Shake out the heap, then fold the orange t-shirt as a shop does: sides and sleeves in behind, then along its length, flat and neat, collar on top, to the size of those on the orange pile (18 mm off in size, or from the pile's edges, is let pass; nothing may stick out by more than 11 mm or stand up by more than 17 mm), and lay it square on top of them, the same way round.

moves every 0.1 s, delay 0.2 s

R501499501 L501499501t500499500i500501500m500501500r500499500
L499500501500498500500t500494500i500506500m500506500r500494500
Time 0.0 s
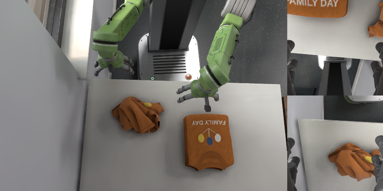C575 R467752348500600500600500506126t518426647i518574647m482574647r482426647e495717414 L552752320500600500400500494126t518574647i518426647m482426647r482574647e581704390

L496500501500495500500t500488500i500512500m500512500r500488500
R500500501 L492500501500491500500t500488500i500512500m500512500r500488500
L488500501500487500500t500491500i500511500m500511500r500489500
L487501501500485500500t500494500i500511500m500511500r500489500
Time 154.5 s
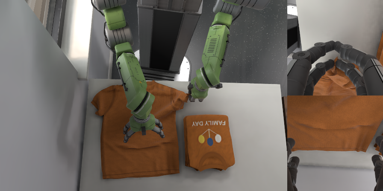C575 R498762282504595469599500514126t518426647i518574646m482574647r482426647e474726372 L556788331499600500502500400000t518504647i518494648m482492648r482509648e578719405

R504499505 L504499506 B504498497
R503499504 L502500504500499499500
L501500502 B501500499
L501500502500500500500
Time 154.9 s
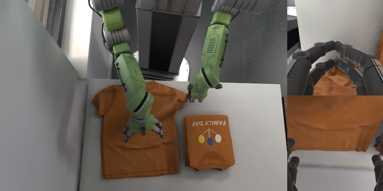C575 R498762282504595469599500514126t518426647i518574646m482574647r482426647e472726372 L556788331499600500502500400000t518504647i518494648m482492648r482509648e576718405

hold
hold
hold
hold
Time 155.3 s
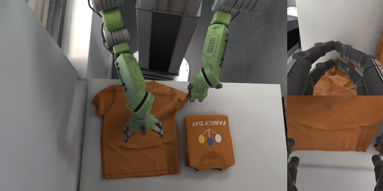C575 R498762283504595469599500514126t518426647i518574646m482574647r482426647e472726372 L556788331500600500502500400000t518504647i518494648m482492648r482509648e576718405

hold
R500499501
Re501504498 L500499501e500504500
Re501508497 Le500508501
Re501510496 Le500511501
R500498500e502511495 Le500512500
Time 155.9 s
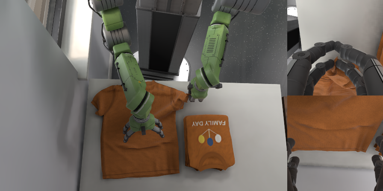C575 R498761283504595469599500514126t518426647i518574646m482574647r482426647e472727371 L556788331500600500502500400000t518504647i518494648m482492648r482509648e576718405

Re502512494 L500499500e500513500
Re502512494 Le500513500
Re502510495 Le500512500
Re502508496 Le501510500
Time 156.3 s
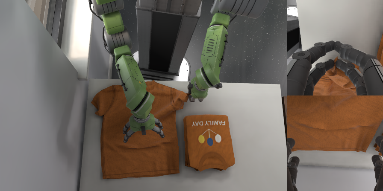C575 R498761283504595469599500514126t518426647i518574646m482574647r482426647e473732370 L556788331500600500502500400000t518504647i518494648m482492648r482509648e576723406

Re501507496 Le501508500
Re501506497 Le501507500
Re501505497 Le500506500
Re501504498 Le500505500
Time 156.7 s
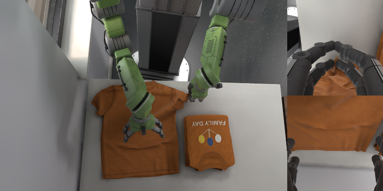C575 R498761283504595469599500514126t518426647i518574646m482574647r482426647e473735368 L556787331500600500502500400000t518504647i518494648m482492648r482509648e576727406

Re501503498 Le500504500
Re501502498 Le501503500
Re501502499 Le501502500
Re501501499 Le501502500
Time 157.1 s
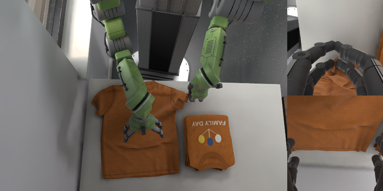C575 R498761283504595469599500514126t518426647i518574646m482574647r482426647e474737367 L556787331500600500502500400000t518504647i518494648m482492648r482509648e576730406

Re501501499 Le501502500
Re501501499 Le500502500
Re501505498 Le500506499
hold
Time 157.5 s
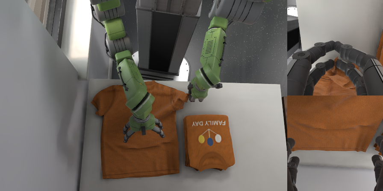C575 R498761283504595469599500514126t518426647i518574646m482574647r482426647e474738367 L556787331500600500502500400000t518504647i518494648m482492648r482509648e576730405

hold
hold
hold
hold
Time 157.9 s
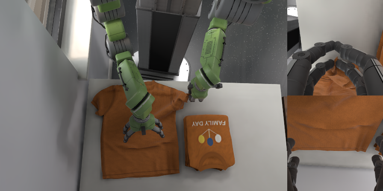C575 R498761283504595469599500514126t518426647i518574646m482574647r482426647e474739366 L556787331500600500502500400000t518504647i518494648m482492648r482509648e576732405

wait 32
R504500498t500503500i500496500m500496500r500504500
R508500494500501500500t500509500i500490500m500491500r500509500
R514501490t500512500i500488500m500488500r500511500
R518502487500502500500t500510500i500488500m500489500r500511500
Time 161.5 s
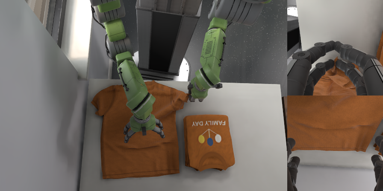C575 R499761282504595469599500514126t518428647i518572647m482572647r482428647e474739366 L556787331500600500502500400000t518504647i518494648m482492648r482509648e576732405

R519503485499502500500t500507500i500488500m500489500r500510500
R519503485499502500500t500505500i500488500m500489500r500510500
R518504486t500505500i500488500m500489500r500510500
R517504486500502499500t500506500i500488500m500489500r500510500
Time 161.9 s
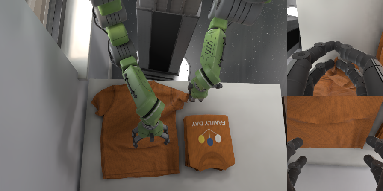C575 R506763276503595468599501511100t518441647i518556647m482558647r482442647e477738360 L556788331500600500502500400000t518504647i518494648m482492648r482509648e576732405

R516505486t500507500i500488500m500489500r500511500
R516505485499502500500t500508500i500488500m500489500r500511500
R517506486t500508500i500488500m500489500r500511500
R516506486499502500500t500509500i500488500m500488500r500511500
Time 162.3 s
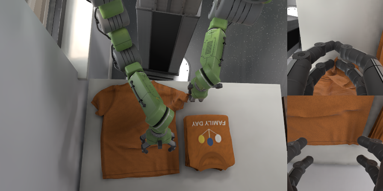C575 R514765270503595469600500509078t518448647i518542647m482545647r482454647e481737354 L556788331500600500502500400000t518504647i518494648m482492648r482509648e576732405

R515507486t500509500i500489500m500488500r500512500
R515507486500501499500t500509500i500495500m500489500r500512500
R514507485500502499500t500511500i500495500m500494500r500506500
R514508485t500512500m500496500r500506500
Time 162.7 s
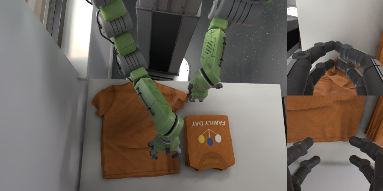C575 R521768264501595468600501506054t518459647i518529647m482532647r482467647e486735349 L556788331500600500502500400000t518504647i518494648m482492648r482509648e576732405

R513509486500501500500t500502499m500497499r500503499
R513511486500501500500t500506498i500489497m500488497r500513497
R513512486500502500500t500503500i500499500m500499500r500501500
R513512486t500506500i500495499m500495499r500505499
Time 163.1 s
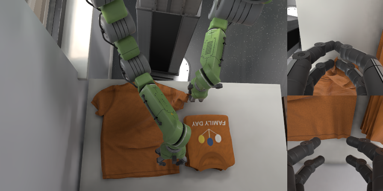C575 R527772257501595469600500504040t518468646i518525646m482524646r482475646e491731342 L556788331500600500502500400000t518504647i518494648m482492648r482509648e576732405

R512512485t500511498i500490497m500490497r500510497
R511513486500501499500t500502500i500504500m500504500r500497500
R508511489i500506501m500506501
R505508492499501500500r500491502
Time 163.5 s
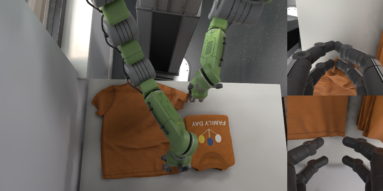C575 R532777251500595469600501502024t518477645i518517644m482517644r482482645e494728338 L556788331500600500502500400000t518504647i518494648m482492648r482509648e576732405

R502503497499501500500
R501500500
hold
hold
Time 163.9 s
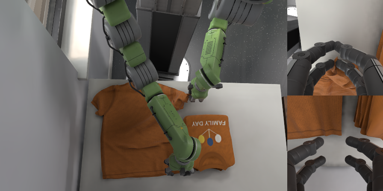C575 R534780248500595469600500500034t518475646i518525646m482525646r482475646e496725334 L556788331500600500502500400000t518504647i518494648m482492648r482509648e576732405

hold
hold
R498500501
hold
R498499501
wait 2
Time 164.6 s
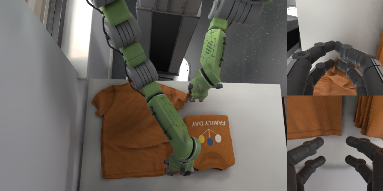C575 R534781248500595469600500500035t518475646i518525646m482525646r482474646e496726334 L556788331500600500502500400000t518504647i518494648m482492648r482509648e576732405

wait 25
R499501498500503500500t500501500r500501500
R499503495500507500500i500498500m500498500r500502500
R499505493501511500500t500508498i500489497m500489497r500511497
R499507492501514500500t500501500i500499500m500499500r500501500
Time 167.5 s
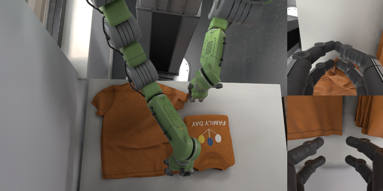C575 R534781247499595469600500498034t518475646i518525646m482525646r482475646e496725334 L556788331500600500502500400000t518504647i518494648m482492648r482509648e576732405

R499508492500515499500t500507499i500491498m500491498r500510498
R500510494500515499500t500498501i500503502m500503502r500497502
R500511496500515500500
R500511498501514500500
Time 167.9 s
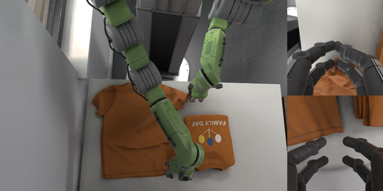C575 R534784243494595471598500478023t518480646i518519645m482519645r482481645e499721329 L556788331500600500502500400000t518504647i518494648m482492648r482509648e576732405

R500513500
R500514502500503500500r500499500
R500513503
R501509502
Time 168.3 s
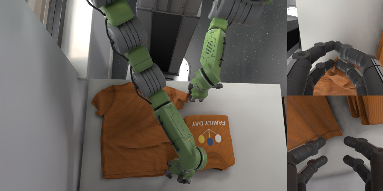C575 R534790243489596474593500463028t518478646i518522647m482522647r482478647e502715325 L556788331500600500502500400000t518504647i518494648m482492648r482509648e576732405

R500505503
hold
R499499501
hold
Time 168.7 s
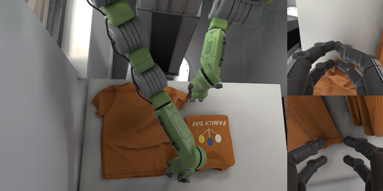C575 R534794243489596473593501463028t518478646i518522647m482522647r482478647e503714324 L556788331500600500502500400000t518504647i518494648m482492648r482509648e576732405

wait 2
R499500501
R500502501
R500503501
R500502501
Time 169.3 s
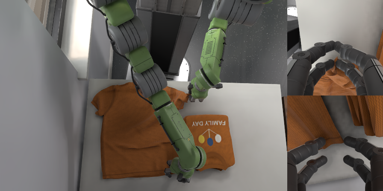C575 R534794243489596473593501463028t518478646i518522647m482522647r482478647e503714324 L556788331500600500502500400000t518504647i518494648m482492648r482509648e576732405

R499503502
R499502501
R499502501
R499502501
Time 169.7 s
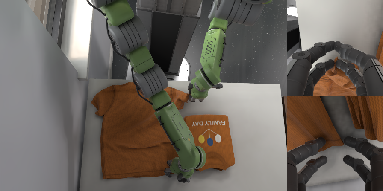C575 R534796243489596473593501463028t518478646i518522647m482522647r482478647e504713323 L556788331500600500502500400000t518504647i518494648m482492648r482509648e576732405

R499503501
R499503501
R499504502
R499499501
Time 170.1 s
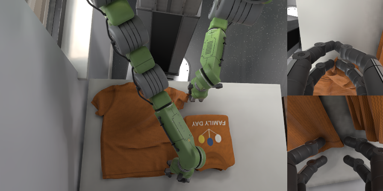C575 R535796243489596473593500463028t518477646i518522646m482522647r482478647e504712323 L556787331500600500502500400000t518504647i518494648m482492648r482509648e576732405

hold
Ri500501500
hold
Rt501500501
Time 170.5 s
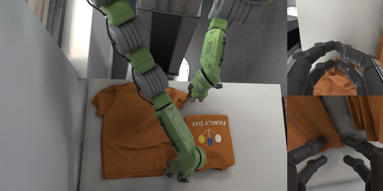C575 R535796243489596473593501463028t518477646i518522647m482522647r482478647e504711323 L556788331500600500502500400000t518504647i518494648m482492648r482509648e576732405

hold
hold
hold
hold
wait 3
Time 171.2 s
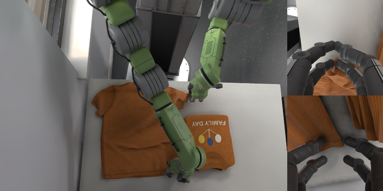C575 R535796243489596473593501463028t519478647i518522647m482522647r482478647e504711323 L556788331500600500502500400000t518504647i518494648m482492648r482509648e576732405

Rt500500499
hold
hold
Rt499499500
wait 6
Rt501500501
hold
hold
hold
hold
hold
R499500502t500504500i500497500m500496500r500504500
Rt500506500i500495500m500495500r500505500
Rm500495500r500505500
Rt500506500i500495500m500495500r500505500
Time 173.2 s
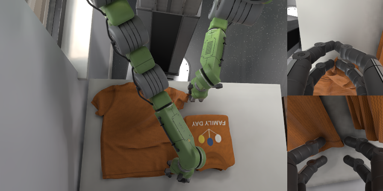C575 R534796243489596473593501463028t519478647i518522646m482522647r482478647e504712323 L556788331500600500502500400000t518504647i518494648m482492648r482509648e576732405

Rt500506500i500495500m500495500r500505500
R499501501t500506500i500495500m500495500r500505500
Rt500506500i500495500m500494500r500505500
Rt500506500i500495500m500494500r500505500
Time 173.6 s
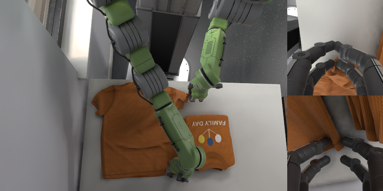C575 R534796243489596473593501463015t519485647i518516647m482516647r482484647e504712323 L556788331500600500502500400000t518504647i518494648m482492648r482509648e576732405

Rt500505500i500495500m500494500r500505500
Rt500505500i500495500m500494500r500506500
Rt500505500i500495500m500494500r500506500
Rt500506500i500494500m500494500r500506500
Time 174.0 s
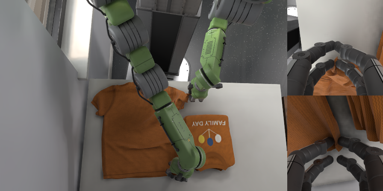C575 R534796243489596473593501463003t518492647i518511647m482509647r482490647e504712323 L556788331500600500502500400000t518504647i518494648m482492648r482509648e576732405

R499501501t500501499i500493499m500493499r500506499
R499501501t500503498i500496498m500496498r500504498
Rt500513493i500482491m500482491r500518491
Rt500522488i500471483m500471482r500529482
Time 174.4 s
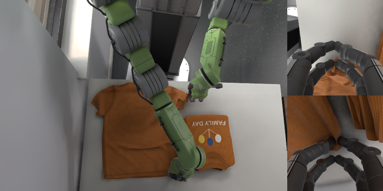C575 R534796243489596473593501463000t518494648i518510648m482506648r482493648e504712323 L556788331500600500502500400000t518504647i518494648m482492648r482509648e576732405

Rt500527485i500464477m500464476r500536476
Rm500465476
hold
hold
hold
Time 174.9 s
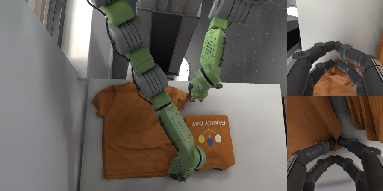C575 R534796243489596473593500463000t518495647i518510648m482504647r482495647e504712323 L556788331500600500502500400000t518504647i518494648m482492648r482509648e576732405

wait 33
R499499501 L499496501499500501500
R498496501 L498493501
R498494501 L497491501499500502500
R497493501500499500500 L496490501498501502500
R497492501 L496489501498501503500
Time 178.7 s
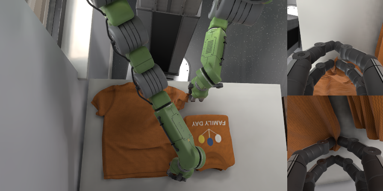C575 R534795243489596473593501463000t518495647i518510648m482504647r482495647e503713323 L556786331499600499502499400000t518504647i518494648m482492648r482509648e576731406

R496491500499498500500 L495489501498500503500
R496491500 L493489501498500503500
R495492501500498500500 L491489501497501503500e503502501
R494491500 L490489501497501504500e503503501
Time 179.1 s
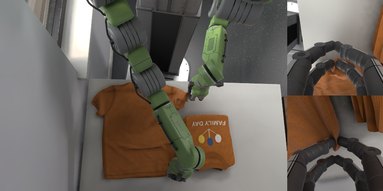C575 R533792243489596473594500465000t518495647i518510648m482504647r482495647e502715325 L554782331494600496502496400000t518504647i518494648m482492648r482509648e576730407

R493491500500498500500 L489489500497501504500
R493490499500498500500 L487489500497501505500
R492491500500497500500 L485489500497500505500
R491491500500497500500 L483490501497500505500
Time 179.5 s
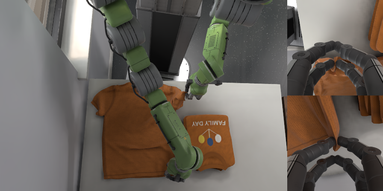C575 R531789242490596472595500467000t518495647i518510648m482504647r482495647e500718326 L550777330489599492501492400000t518504647i518494648m482492648r482509648e578731408

R491492500500497500500 L482490500496501505500
R490492499500497500500 L481492500496501506500
R489493499500496500500 L479492500496501506500
R489494500500496500500 L478493499496501506500
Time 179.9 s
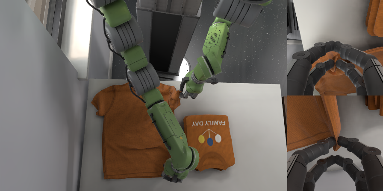C575 R528785242491596472596500472000t518495647i518510648m482504647r482495647e498720327 L543773330482598487501487401000t518504647i518494648m482492648r482509648e581731407

R489493499500496500500 L478494499496501506500
R488495499500496500500 L477496500496501506500
R488495499500496500500 L476498500496501505500
R489496499500496500500 L476499499496501505500
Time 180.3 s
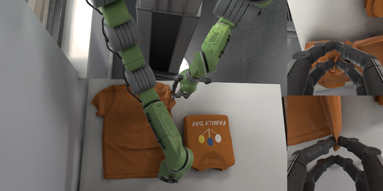C575 R523783241493596472597500477000t518495647i518510648m482504647r482495647e495722328 L534771329474595482501482402000t518504647i518494648m482492648r482509648e587732405

R489497499500496501500 L477500499497501506500
R488499499500496501500 L477501500497500506500
R488499499499496500500 L477503500496500505500
R489500500499496500500 L477504500496501504500
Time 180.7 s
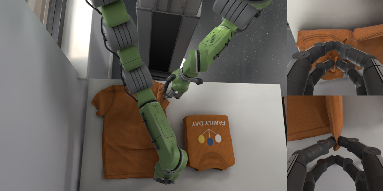C575 R519782240494596472598501483000t518495647i518510648m482504647r482495647e492723329 L524770328467592478501477403000t518504647i518494648m482492648r482509648e592734399

R489500500500496500500 L479505500497501504500
R489501499500497500500 L480506500498501504500
R490502499500497500500 L481507499497501504500
R492503500500497500500 L483509499497500504500
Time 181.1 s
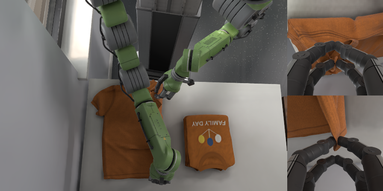C575 R514782239496596471599501488000t518495647i518510648m482504647r482495647e489725330 L515772327462589474502473404000t518504647i518494648m482492648r482509648e595736394

R492503500500497500500 L485509500498500504500
R493504500500497500500 L486509501498500503500
R493505500 L488510501498501502500
R494505500500498500500 L489510500498501502500
